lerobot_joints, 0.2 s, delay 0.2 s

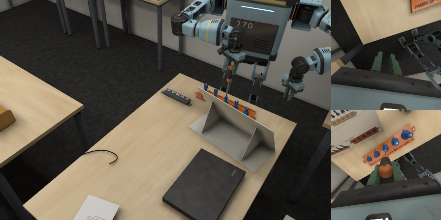R joints 98 23 -85 113 84 -94 -56, 382 -45 994, 0 1 -100, -57 -82 -1, 31. L joints 92 64 -105 129 -112 73 24, 327 277 865, 0 0 -100, -71 -71 1, 21. Torso joints 482. Base. Camera 1688 98 1898, -67 -27 -69, -37 93 0
{"right_j1.pos": 97.8, "right_j2.pos": 22.7, "right_j3.pos": -85.0, "right_j4.pos": 112.7, "right_j5.pos": 83.7, "right_j6.pos": -94.0, "right_j7.pos": -56.1, "right_grip.pos": 28, "left_j1.pos": 91.8, "left_j2.pos": 64.0, "left_j3.pos": -104.7, "left_j4.pos": 128.5, "left_j5.pos": -112.3, "left_j6.pos": 72.9, "left_j7.pos": 23.7, "left_grip.pos": 19, "t1.pos": 481.6, "forward.pos": 0.0, "left.pos": 0.0, "turn_left.pos": 0.0}

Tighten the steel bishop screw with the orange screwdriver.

{"right_j1.pos": 95.4, "right_j2.pos": 22.1, "right_j3.pos": -83.3, "right_j4.pos": 112.1, "right_j5.pos": 81.6, "right_j6.pos": -95.3, "right_j7.pos": -3.2, "right_grip.pos": 0, "left_j1.pos": 91.8, "left_j2.pos": 64.0, "left_j3.pos": -104.7, "left_j4.pos": 128.4, "left_j5.pos": -112.2, "left_j6.pos": 72.8, "left_j7.pos": 23.6, "left_grip.pos": 19, "t1.pos": 482.0, "forward.pos": -0.1, "left.pos": -0.1, "turn_left.pos": 0.0}
